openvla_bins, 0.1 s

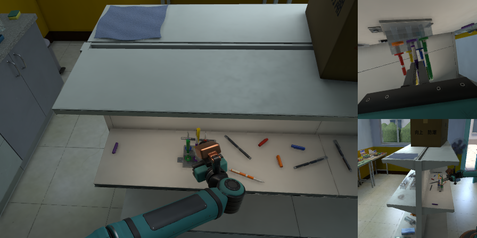R 69 117 995, -37 -51 78, -92 31 -23, 8. Base. Camera 923, -4 -67 -74

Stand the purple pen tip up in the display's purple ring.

128 128 128 128 128 128 13 128 128 128
